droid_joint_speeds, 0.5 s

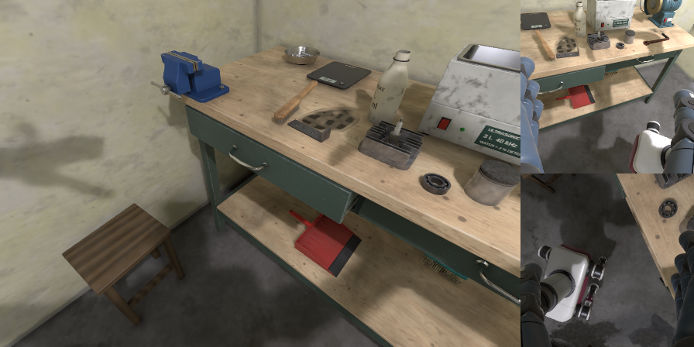R joints 160 66 90 109 -53 -106 124, 421 -296 1245, 29 23 -93, 38 -92 -11, 126, tips 0 -75 145, 23 74 147, 0 74 147, -23 74 147. L joints 157 86 79 113 150 65 -119, 448 256 1273, 31 -89 -34, -94 -34 4, 126, tips 0 76 145, 23 -74 147, 0 -74 147, -23 -74 147. Torso joints 137. Camera 216 -5 1282, 74 -4 -67, -6 -100 0

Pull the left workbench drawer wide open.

[-0.07, 0.00, 0.02, -0.03, 0.05, 0.20, -0.14, 0.17, 0.000, 0.027, -0.001, 0.000, -0.028, -0.001, 0.000, -0.028, -0.001, 0.000, -0.028, -0.001, -0.02, -0.05, -0.02, 0.00, -0.08, 0.00, -0.05, 0.16, 0.000, -0.027, 0.001, 0.000, 0.028, 0.001, 0.000, 0.028, 0.001, 0.000, 0.028, 0.001, 0.000]
